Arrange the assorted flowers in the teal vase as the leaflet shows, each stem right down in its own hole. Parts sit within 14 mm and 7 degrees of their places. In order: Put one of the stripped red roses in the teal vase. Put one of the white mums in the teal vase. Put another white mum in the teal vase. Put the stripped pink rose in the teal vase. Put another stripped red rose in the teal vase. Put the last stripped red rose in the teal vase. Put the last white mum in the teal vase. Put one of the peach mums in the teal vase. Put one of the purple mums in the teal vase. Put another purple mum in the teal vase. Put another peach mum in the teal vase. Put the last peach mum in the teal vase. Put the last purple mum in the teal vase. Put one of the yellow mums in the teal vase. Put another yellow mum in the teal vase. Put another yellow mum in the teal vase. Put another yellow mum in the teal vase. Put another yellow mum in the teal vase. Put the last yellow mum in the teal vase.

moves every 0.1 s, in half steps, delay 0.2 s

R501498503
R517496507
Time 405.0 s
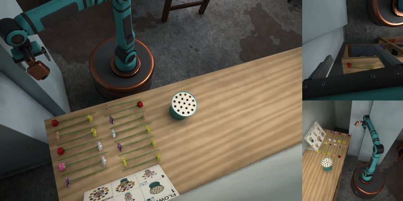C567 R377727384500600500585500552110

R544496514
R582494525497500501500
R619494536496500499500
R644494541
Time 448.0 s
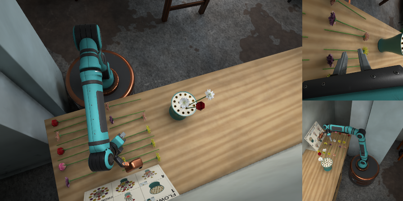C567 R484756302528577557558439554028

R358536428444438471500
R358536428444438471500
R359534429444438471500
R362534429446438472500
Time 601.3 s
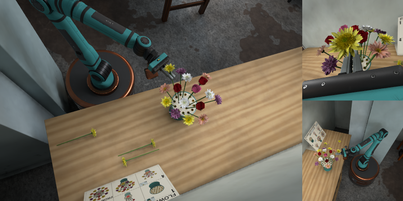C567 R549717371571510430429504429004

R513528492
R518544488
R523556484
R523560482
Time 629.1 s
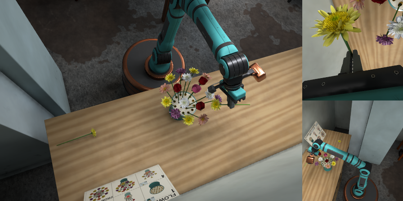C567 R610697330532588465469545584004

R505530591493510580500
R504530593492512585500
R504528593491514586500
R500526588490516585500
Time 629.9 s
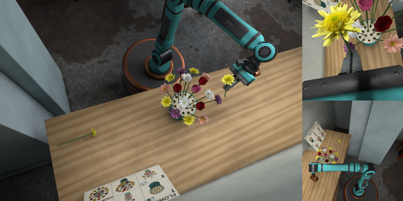C567 R610708357448575458452515587004

R470536530481518584500
R458542515481518577500
R450548502483516566500
R450552495487512547500
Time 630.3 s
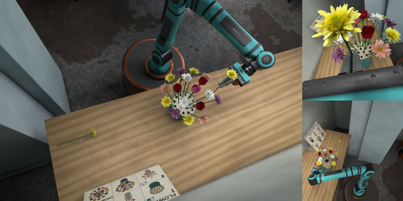C567 R607713363417537458456503590004

R457550492492506529500
R472534495
R485518497
hold
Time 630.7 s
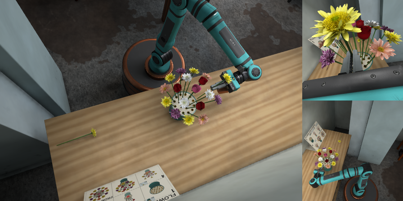C567 R599721362408511462462499592004

R497502501
hold
hold
hold
hold
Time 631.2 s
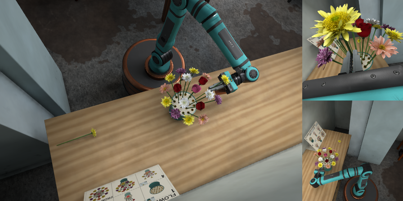C567 R598723362408510462462499592004

R497498501
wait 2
R494502501
R491508499
R485518497
R482530495
R476544493
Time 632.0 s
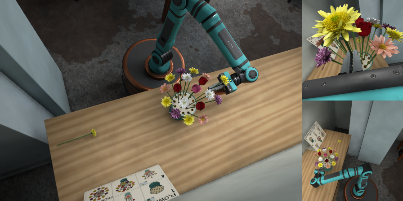C567 R598724361408510462462499592004

R471554492
R470558491
R471556492
R477544494
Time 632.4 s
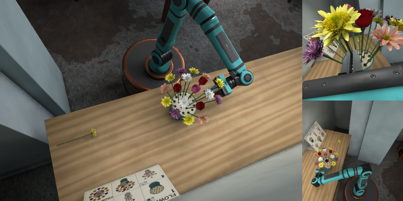C567 R594730360408510462462499592004

R485530497501500498500
hold
R496506499
R497500501
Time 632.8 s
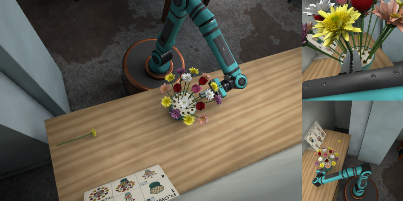C567 R590739359408510462462499592004

hold
hold
R499498502500500500524
hold
hold
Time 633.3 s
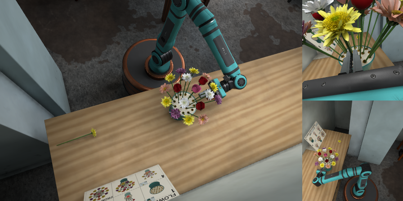C567 R590739359408511462462498592004

hold
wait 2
R524502512
R548508519498502499500
R565518501487514491500
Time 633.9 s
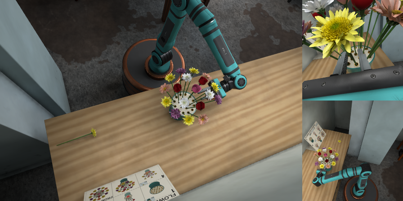C567 R590739359408510462462498592028

R564524471470526480500
R548524431457540468500
R528520403449548462500
R506510382444552459500
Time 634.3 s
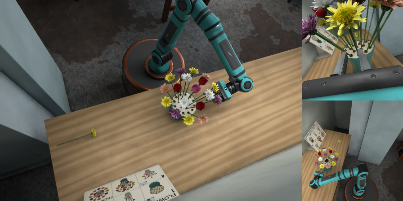C567 R600742357406514469470509595028

R488502373442552457500
R471492366441552459500
R458486364442552457500
R444478364442554457500
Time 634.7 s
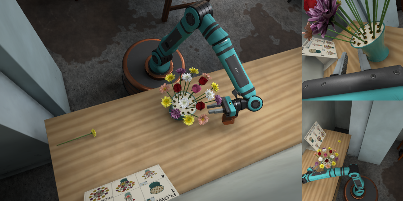C567 R602744338405530490504542590028

R433470368442554457500
R418458380441554459500
R404450397441554459500
R384442418442554460500
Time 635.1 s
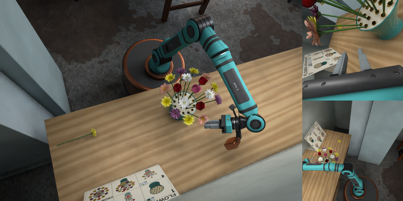C567 R593741316415552506542563565028

R368442438444556461500
R350448460447554464500
R339458476450552467500
R332474493454550471500
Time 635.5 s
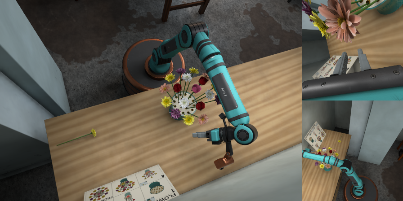C567 R574733302432572511572565525028

R328492503459548474500
R327510511463546479500
R327524514466544482500
R328534517469542486500
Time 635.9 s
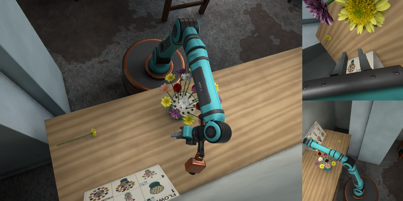C567 R547730300448585508584553487028

R329542518472540488500
R332550518474540489500
R332556518474540489500
R334560519472540491500
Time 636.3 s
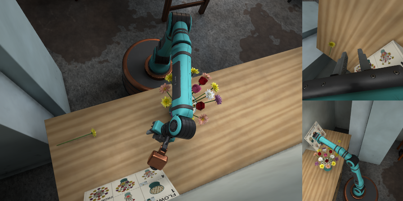C567 R519736302457590505581541458028

R333562520473540493500
R335566520473538493500
R335568520475538495500
R335570520475538495500
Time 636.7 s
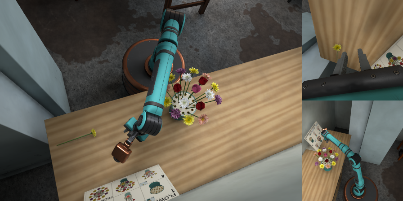C567 R491746304464593500570528435028

R337570518476538493500
R338574519476538493500
R342574517477536494500
R352572517479534495500
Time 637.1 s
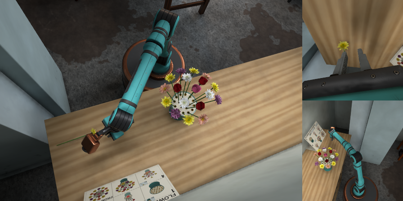C567 R465758307467594495555514418028

R372568513481528496500
R404562509487520498500
R438552506493512500500
R469536503
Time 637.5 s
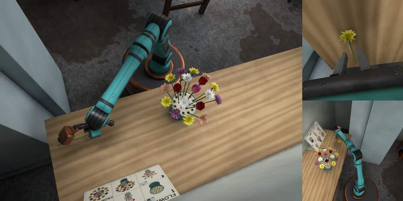C567 R441770309470595490538502408028

R486518503499502502500
hold
hold
hold
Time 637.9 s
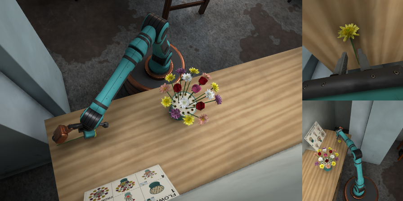C567 R435776309469594489535500406028

hold
hold
R505496503
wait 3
R501496503
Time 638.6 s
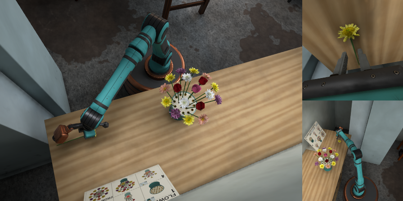C567 R435776309469594489535500406028

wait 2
R496512499
R491528496
R483548493
R480556491
R480556494
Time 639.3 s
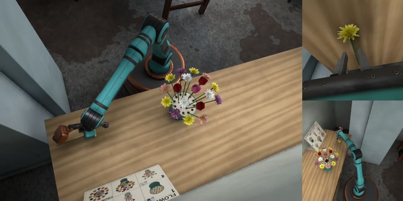C567 R435778309469594489535500406028

R483546496
R490530498
R494518498
hold
